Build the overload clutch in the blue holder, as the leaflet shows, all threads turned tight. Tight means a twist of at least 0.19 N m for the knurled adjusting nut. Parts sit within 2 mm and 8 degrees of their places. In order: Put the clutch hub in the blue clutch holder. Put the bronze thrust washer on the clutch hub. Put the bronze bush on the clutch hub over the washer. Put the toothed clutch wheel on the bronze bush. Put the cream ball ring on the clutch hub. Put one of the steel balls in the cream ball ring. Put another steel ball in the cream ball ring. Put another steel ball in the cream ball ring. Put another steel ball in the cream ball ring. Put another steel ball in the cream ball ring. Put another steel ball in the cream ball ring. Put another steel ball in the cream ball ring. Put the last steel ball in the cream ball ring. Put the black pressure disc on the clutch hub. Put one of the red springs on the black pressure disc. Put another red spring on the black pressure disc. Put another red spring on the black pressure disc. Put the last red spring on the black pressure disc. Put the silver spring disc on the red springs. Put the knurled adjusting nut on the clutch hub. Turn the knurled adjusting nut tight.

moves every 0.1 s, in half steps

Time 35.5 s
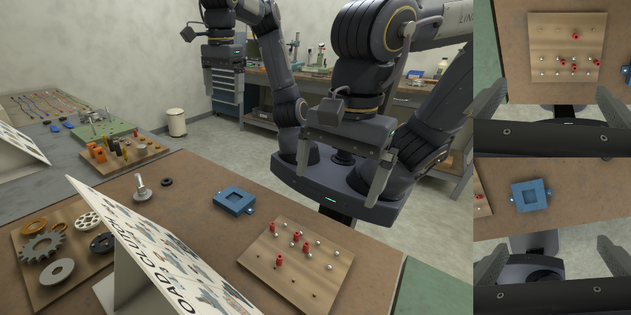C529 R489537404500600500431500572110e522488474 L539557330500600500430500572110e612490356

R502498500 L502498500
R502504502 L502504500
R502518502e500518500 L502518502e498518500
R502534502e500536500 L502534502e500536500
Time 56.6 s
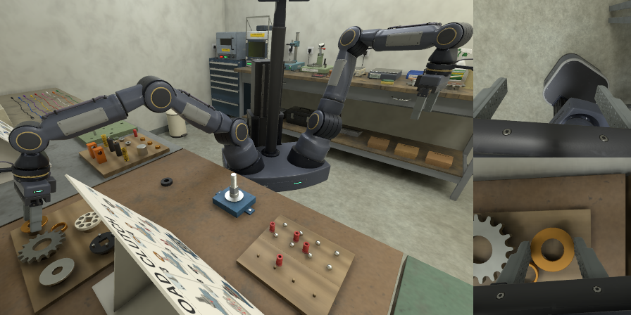C529 R365604357479594473421500562053e439536420 L653561435500600500421500439110e615508503

R578466519500496500500
R597476523500494500500
R605482524500494500500
R605482524500494500500
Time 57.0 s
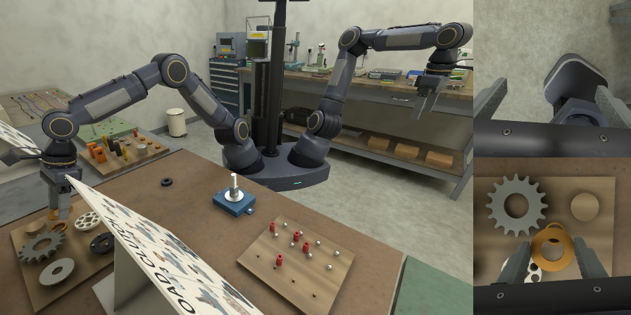C529 R384598361479594472419500559053e450520429 L653561435500600500421500439110e615508503

R605482524500494498500
R603482524500494498500
R603482524500494498500
R603482524502494498500
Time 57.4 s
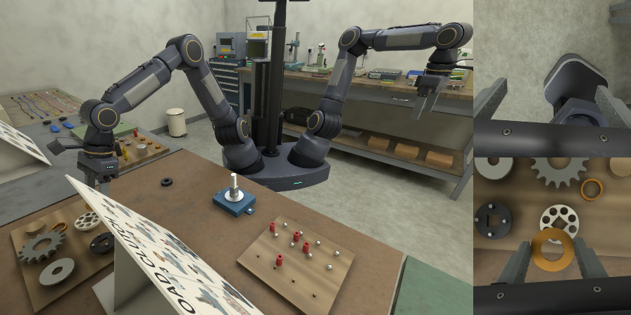C529 R407595366481594471417500555053e459510443 L653561435500600500421500439110e615508503

R603482524502494500500
R603482524500494500500
R605482524500494498500
R601482524500494498500
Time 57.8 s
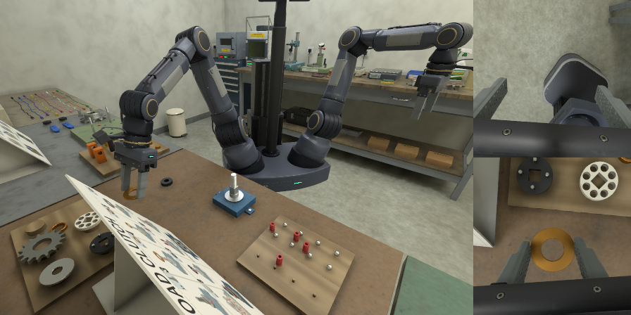C529 R430591371482594470414500551053e463506458 L653561435500600500421500439110e615508503

R600484521500494500500
R600484521500494500500
R603482524500494498500
R601482524500494498500
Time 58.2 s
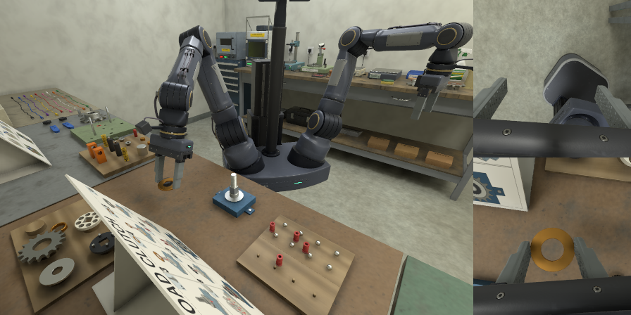C529 R453587376484594469412500547053e463506468 L653561435500600500421500439110e615508503

R602484522502494500500
R602484522502494500500
R600484521500494498500
R603482524500494498500
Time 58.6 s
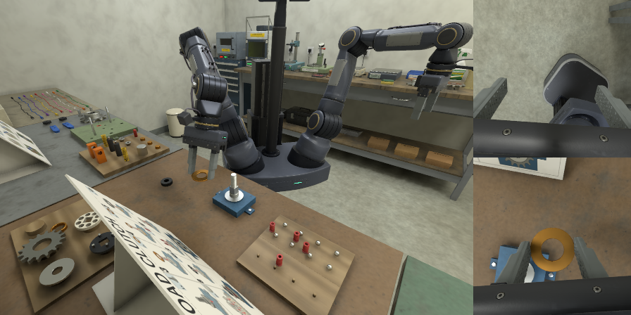C529 R475584381485594469410500543053e461507471 L653561435500600500421500439110e615508503

R601482524500494498500
R586494518500494498500
R557514512
R529518506
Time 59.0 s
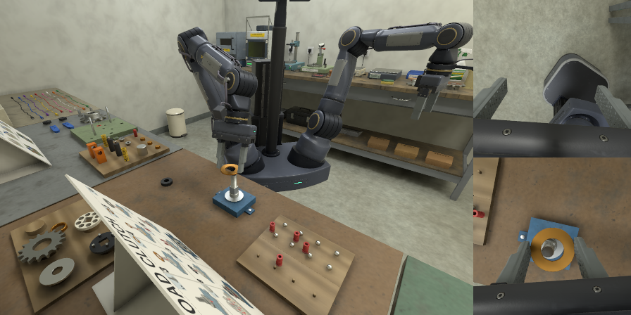C529 R492582385486594469408500540053e461507467 L653561435500600500421500439110e615508503

R512510502
hold
hold
hold
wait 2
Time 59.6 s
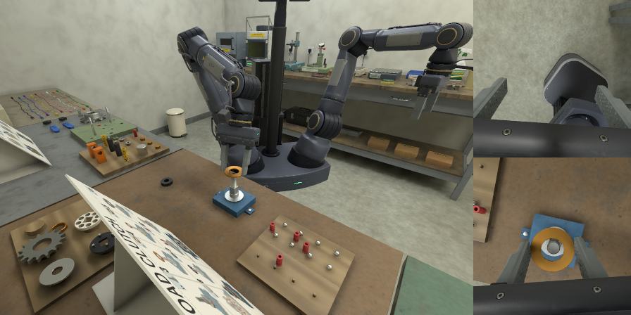C529 R495585385487594469408500540053e461507466 L653561435500600500421500439110e615508503

R498500500
hold
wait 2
R498500502
R497502503500498502500
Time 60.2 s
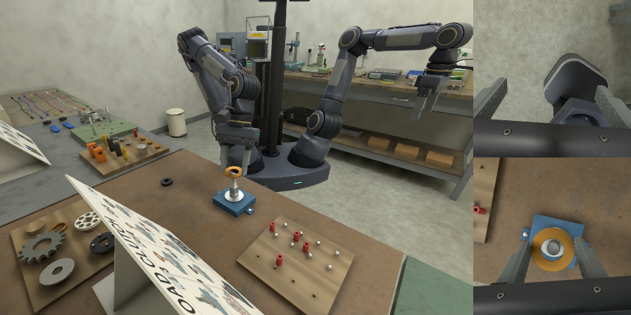C529 R495585385487594469408500540053e461507466 L653561435500600500421500439110e615508503

R497504503
R500508502
R500518500
R500528500
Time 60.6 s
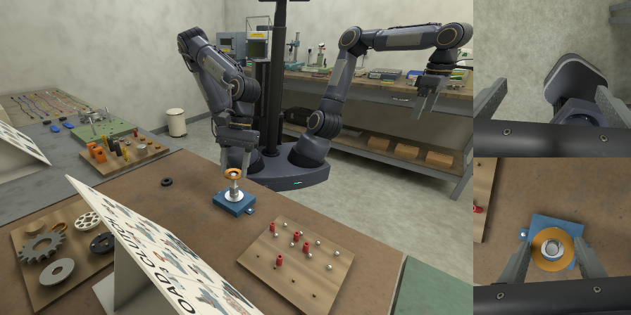C529 R494587385486594469408499539053e461507465 L653561435500600500421500439110e615508503

R500534502
R500538502
R500536502
R500528502
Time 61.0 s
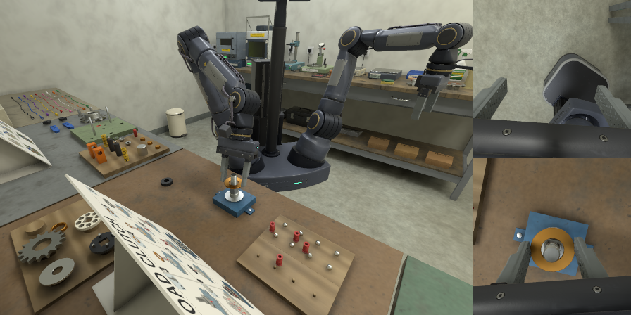C529 R495595385486594469408499539053e462507461 L653561435500600500421500439110e615508503

R500526502
R500524502
R500522502
R498518500
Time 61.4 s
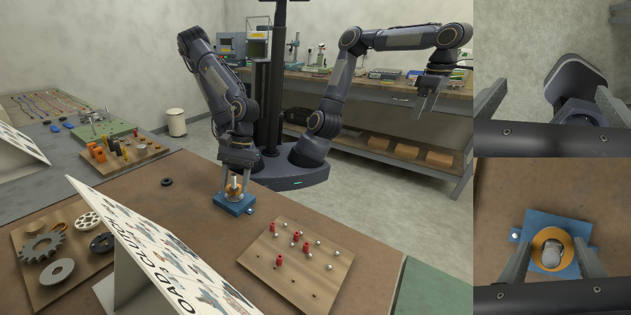C529 R495601385486594469408499539053e463506458 L653561435500600500421500439110e615508503

R498516502
R500514502
R500512502
R500510502
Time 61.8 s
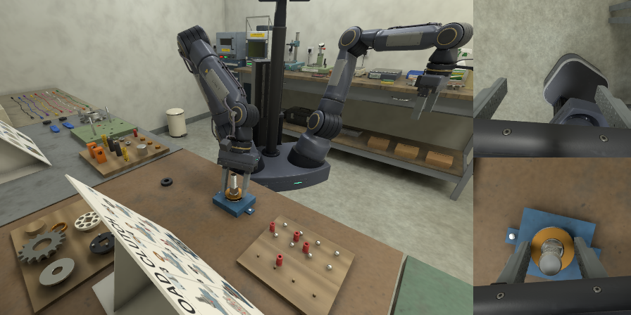C529 R494605385486594468408499539053e464506456 L653561435500600500421500439110e615508503

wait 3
R500500500500500500516
hold
hold
R498500502
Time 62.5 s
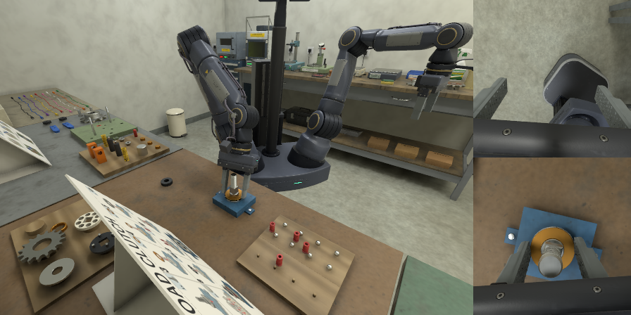C529 R495605385486594468408500539054e464506455 L653561435500600500421500439110e615508503

hold
hold
R500484500
R500458500
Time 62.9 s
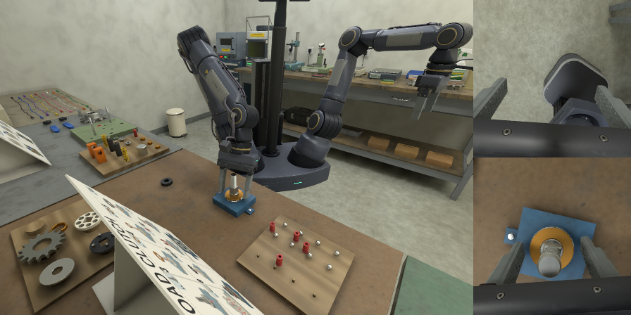C529 R494604385486594469408499539069e463506456 L653561435500600500421500439110e615508503

R500436502
R500422502
R492418498
R478418495
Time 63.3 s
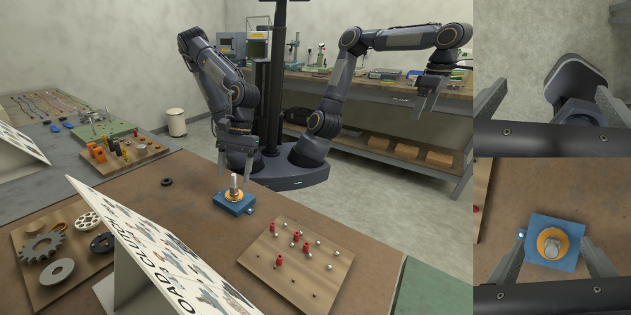C529 R494588385486594468408500539069e461507465 L653561435500600500421500439110e615508503

R455432490502496498500
R428462485504492499500
R408490479504492499500
R403510477504492499500
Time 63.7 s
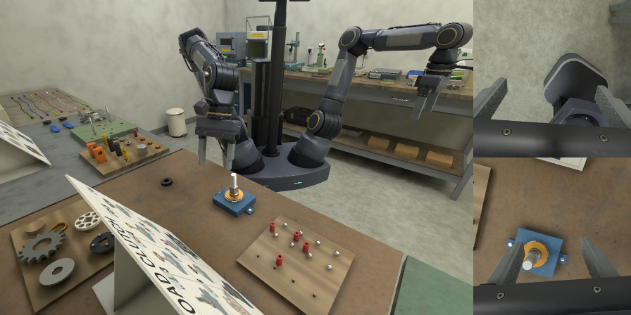C529 R479579382489595470406500535069e461507472 L653561435500600500421500439110e615508503

R401518477506490499500
R401520477506490501500
R399520476504490501500
R402520479504490499500
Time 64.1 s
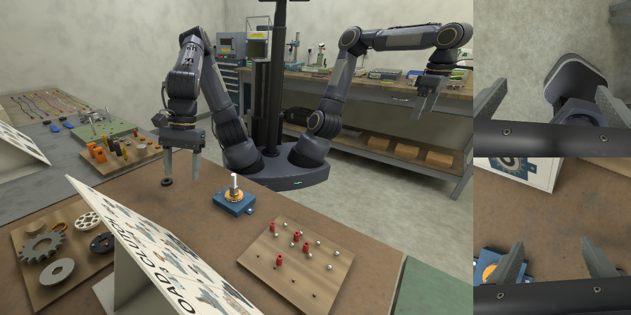C529 R457583376492596474404499528069e463507467 L653561435500600500421500439110e615508503

R402520479504490499500
R403520477504490501500
R401520477506490501500
R401520477506490499500
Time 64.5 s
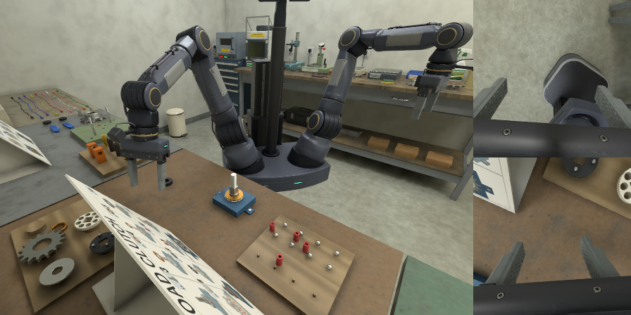C529 R435588371494597477402499520069e463507455 L653561435500600500421500439110e615508503

R402520479504490499500
R400520479504490501500
R402518479504492501500
R400520479504492499500
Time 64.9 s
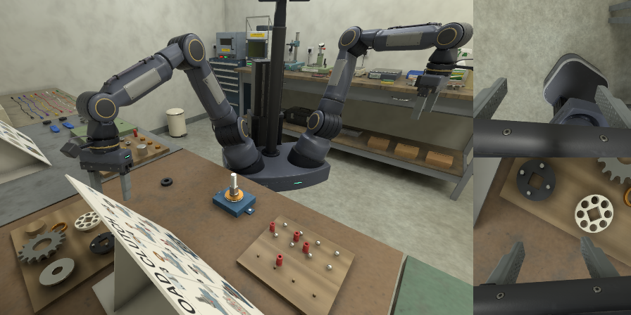C529 R416592367496598480401499514069e459512438 L653561435500600500421500439110e615508503

R403520477504490499500
R403520477504490501500
R402518479504490501500
R404516480504492499500
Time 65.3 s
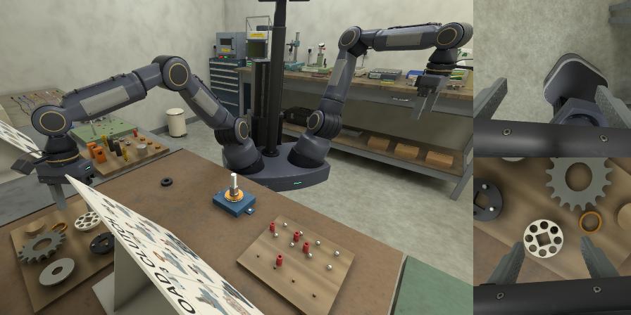C529 R392597361499599485400500506069e448525423 L653561435500600500421500439110e615508503

R418522483504492501500
R447532489
R473526494500498502500
hold
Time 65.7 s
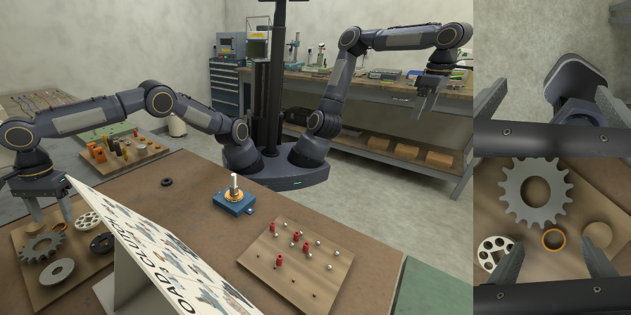C529 R379603358500599487400500502069e439540415 L653561435500600500421500439110e615508503

R500498500
hold
R500498502500500500500
hold
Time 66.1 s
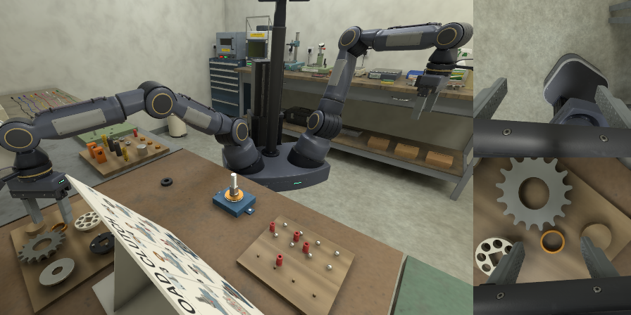C529 R378603358500599487400500501069e439540415 L653561435500600500421500439110e615508503

hold
R502496502500500500474
hold
R502498502
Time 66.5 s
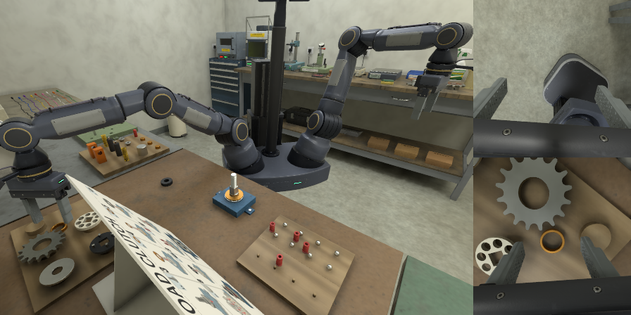C529 R378603358500599487400500501069e439540415 L653561435500600500421500439110e615508503

hold
hold
hold
hold
hold
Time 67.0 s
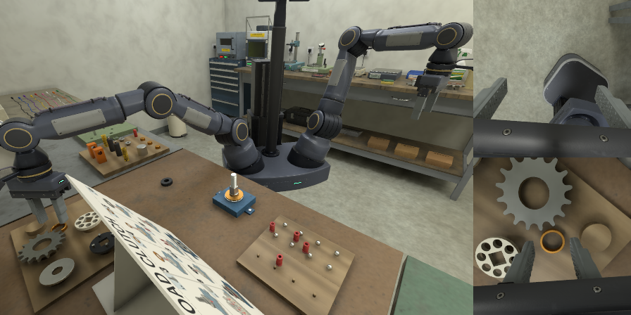C529 R378603358500599487400500501043e439540415 L653561435500600500421500439110e615508503

R500506502
R500522502
R502532502
R502530502
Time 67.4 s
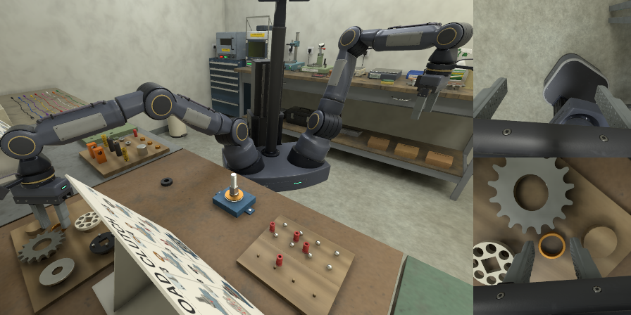C529 R378609358500599487400500501043e439541415 L653561435500600500421500439110e615508503

R502520502
hold
hold
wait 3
R502496502
